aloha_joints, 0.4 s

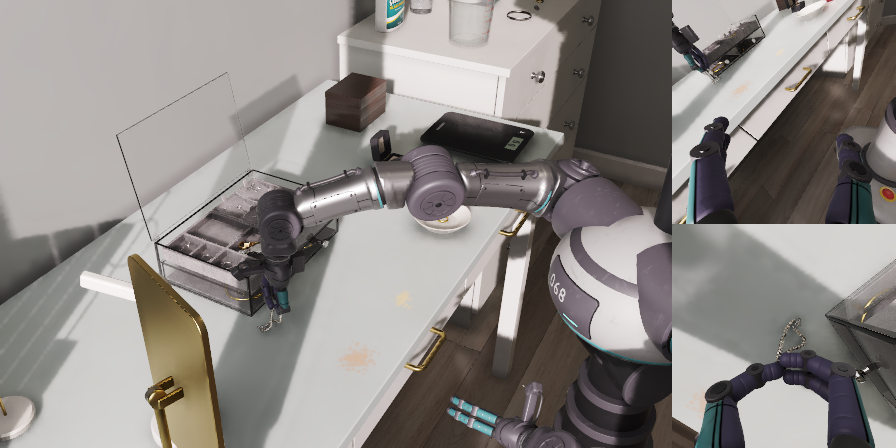R joints 110 -3 -15 36 15 -71 73, 485 -205 47, 7 -3 -100, 17 -98 4, 0, tips 0 -6 84, 8 3 85, -8 4 85. L joints 130 57 23 132 23 -19 -67, 260 80 53, 10 -89 -45, -89 11 -44, 83, tips 0 50 96, 8 -49 97, -8 -49 97. Torso joints 171. Camera 608 676 809, -20 -80 -56, -97 25 -1
[2.272, 0.994, 0.402, 2.304, 0.393, -0.337, -1.162, 1.00, 0.000, 0.050, 0.096, 0.008, -0.049, 0.097, -0.008, -0.049, 0.097, 1.924, -0.046, -0.269, 0.637, 0.261, -1.235, 1.275, 0.00, 0.000, -0.006, 0.084, 0.008, 0.003, 0.085, -0.008, 0.004, 0.085, 0.171]

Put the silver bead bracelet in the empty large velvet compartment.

[2.272, 0.994, 0.403, 2.304, 0.393, -0.337, -1.162, 1.00, 0.000, 0.050, 0.096, 0.008, -0.049, 0.097, -0.008, -0.049, 0.097, 2.027, -0.047, -0.274, 0.630, 0.252, -1.345, 1.277, 0.00, 0.000, -0.004, 0.082, 0.008, 0.000, 0.084, -0.008, 0.001, 0.084, 0.171]
